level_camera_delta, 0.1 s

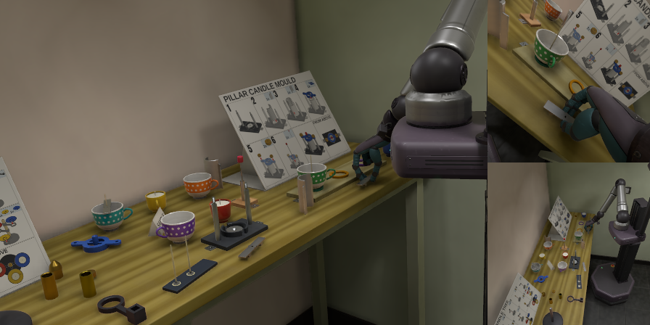R 307 570 1605, 0 100 0, -81 0 59, 14, tips 15 33 124, 23 62 125, 6 62 125, -10 42 57, -22 41 52. Base. Camera 590, -3 29 96, 99 10 0

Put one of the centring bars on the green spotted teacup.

R498460499500499500486t501513496i500492497m500494498r499501499l500501499
